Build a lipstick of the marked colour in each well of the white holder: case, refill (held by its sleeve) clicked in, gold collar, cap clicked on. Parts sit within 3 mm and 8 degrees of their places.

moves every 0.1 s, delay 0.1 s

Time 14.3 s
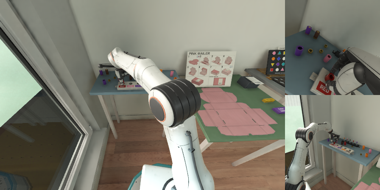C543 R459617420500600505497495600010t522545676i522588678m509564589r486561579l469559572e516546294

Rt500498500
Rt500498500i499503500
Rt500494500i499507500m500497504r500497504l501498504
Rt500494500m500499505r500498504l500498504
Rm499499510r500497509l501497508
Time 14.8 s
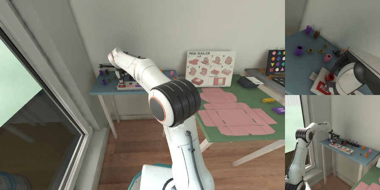C543 R459617420500600505497495600019t521538676i521596678m510562593r486559583l469558575e516546294

Rt500498500m499501507r500499506l500499505
Rm500500504l501500504
Rm500500503r500500503l501500502
R501494499m500500503r500500503l501500502
R501487499m500500503r500500503l500500502
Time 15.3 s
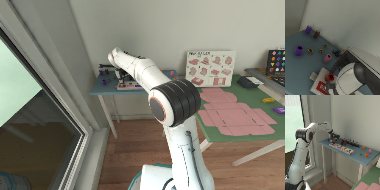C543 R459617420500600505497495600022t521537676i521598678m509562600r486558590l469556581e516546294

R499479502m500500503r500500503l500500502
R496473507m500500503r500499502
R491476517m500500503l501499501
R486488528
R483500534l501500501
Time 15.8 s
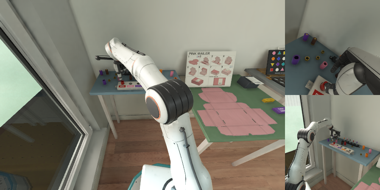C543 R455606427500600505497495600022t521536676i521598678m509562605r486557594l470555584e512552301

R484507533500500500500
R487509528
R490509521
R494507512
R498503505
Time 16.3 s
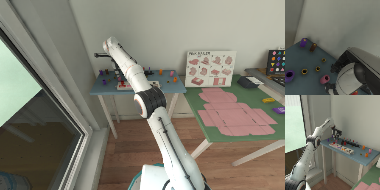C543 R448611440500600504497496600022t521536676i521598678m509562605r486557594l470556585e504571316

hold
R501498499
hold
R501500499
R501505499
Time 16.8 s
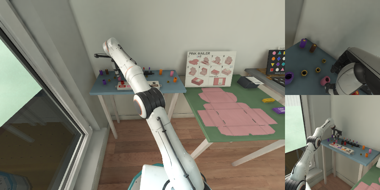C543 R448611441500600504497496600022t521536676i521598678m509562605r486557594l470556585e504571316

R502509499
R502512499
R501512499500501500500t500504500i500494499
R501510499
R500506499500500500500t500504500i500494500
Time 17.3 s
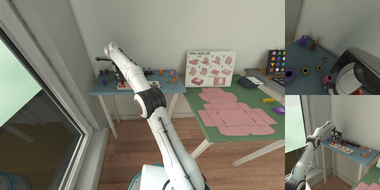C543 R448618441500600504497496600017t521539676i521593678m509562605r486557594l470556585e504569315

R501501499t500504500i500496500
R501500499i500496500
Rt500504500i501495500
Rt500504500
Rt500501500i500499500
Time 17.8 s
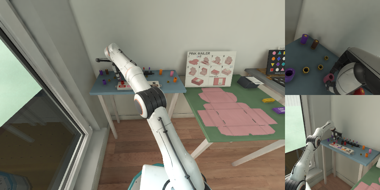C543 R448618441500600504497496600010t522544677i522588679m509562605r486557594l470556585e504569315

Rt500505498i500495498m500500498r500500498l500500498
R501496498t501510497i501490497m500499495r500500496l500500496
R503489497t501512497i502489497r500500496l501500496
R509481493i502489497m500500495r500500496l501501496
R520480484t501512497i502489497m500500495r500500496l501501496
R531482476m500500496r500501496
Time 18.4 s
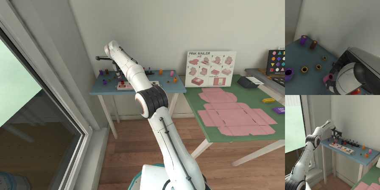C543 R452613438500600504497496600008t522545676i522587678m509562598r486557588l470557579e508563311

R538488471m500500496r500501496l500501497
R541494469m500500496r500501496l500501497
R538497470m500500496r500501496l500501497
R532499475m500500496r499501497l500501497
R522502482
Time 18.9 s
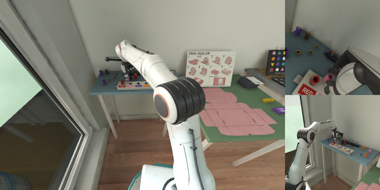C543 R471609423499600505497495600008t522545676i523587678m510562592r486558581l469558574e521544292

R514504489m500502498r499502498l500501498
R507502495
hold
Rt501511497m499501499r500502499
hold
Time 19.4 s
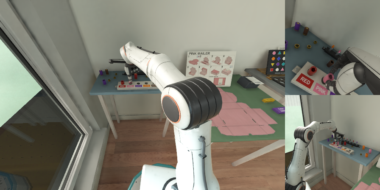C543 R475611420500600504497496600009t522545676i523587678m509564589r486560580l469559572e523542290

R500500498
R500502499
R500505499501500499500
R501508499
R501510499
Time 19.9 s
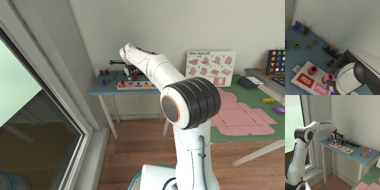C543 R475613420501600505497495600009t522545676i523587678m509564589r486561579l469559572e523542290

R501510499
R501509499
hold
hold
hold
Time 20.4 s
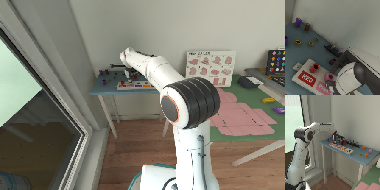C543 R475617420501600505497495600012t522543676i523589678m509564589r486561579l469559572e523542290

Rt501507498i501493498
Rt500501500i500499500
Rt500499500i500501500
Rt500499500i500501500
Rt500498500i500502500
Rt500498500i500502500
Rt500493500i499507500m500498504r500498503l501498503
Rt500494500m500499505r500498505l500498504
Ri499505500m500498511r500496506l501497508
Rm500500507r500498508l500499506
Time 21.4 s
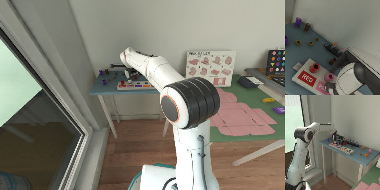C543 R475617420501600505497495600021t521537676i522597678m509562595r486558584l469557577e523542290

R500496499m500500504r500499505l501499503
R499488499m500500503r500500503l501500502
R494482499m500500503r500500503l501500502
R481480501500499501500m500500503r500500503l500500502
R467485502499498500500m500500503r500500503l500500503
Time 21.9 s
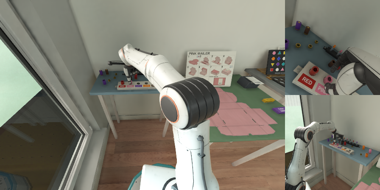C543 R471611421500600505496495600022t521536676i522598678m509562602r486557592l469556582e521543291

R456491503500497500500m500500503r500500502
R449495504500497500500m500500503
R448498504500498500500
R450500504500498501500
R448500504500497501500
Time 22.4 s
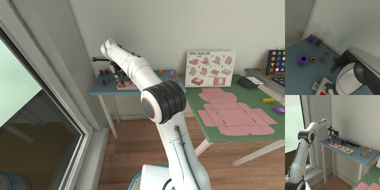C543 R444609423500600504492496600022t521536676i522597678m509561605r486557593l469556584e508554301

R453500504
R459500503501498501500
R467500504501498501500
R473500503
R479504502
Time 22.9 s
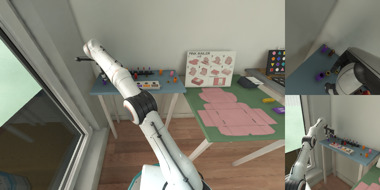C543 R424610425500600504489496599022t521536676i522597678m509561605r486557593l469556584e496569310

R487503501
hold
R500498499
hold
hold
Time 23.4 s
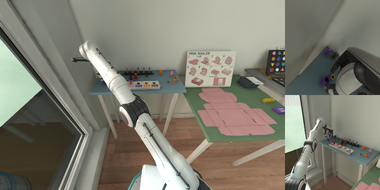C543 R419611426500600504489496599022t521536676i522597678m509561605r486557593l469556584e489583315

hold
R501504499
R502509499
R502512498
R501513498t500502500i500496499
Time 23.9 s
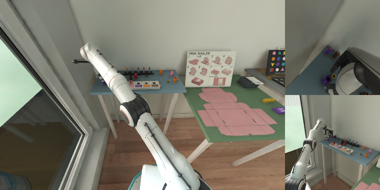C543 R420615426500600504489496599022t521536676i522597678m509561605r486557593l469556584e491577313

R500511499t500504500i500494499
R501507499i500495500
R501502499t500503500
R501500499t500503500i500497500
Rt500503500i500495500
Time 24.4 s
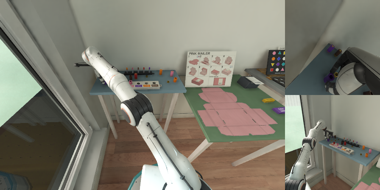C543 R419619426500600504489496599014t522541676i522592678m509561605r486557593l469556584e492575311

Rt500504500
Ri500495500
Rt500499500i500499500
R501497499t500504499i501495498m500500499r500500499l501500499
R502490499t500509498i501491497m500500495r500500496l501501496
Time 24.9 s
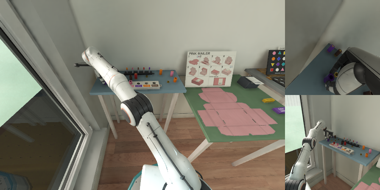C543 R419619426500600504489496599011t522543677i522587678m509562605r486557593l470556584e492575311

R505483498t500513497i501489497
R516476498m500500495r500500496l501501496
R528474497t501512497i502489497m500500495r500500496l501501497
R540476496r500501496l500501497
R547483495m500500496r500501496l500501497
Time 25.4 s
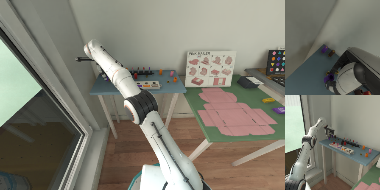C543 R430608425500600504489496599009t522544676i522586678m509562597r486557586l470558578e499564308

R550488495m500500496r500501496l500501497
R551490496
R553492496m500500496r499501496l500501497
R552494495
R552496495m500501497r499502498
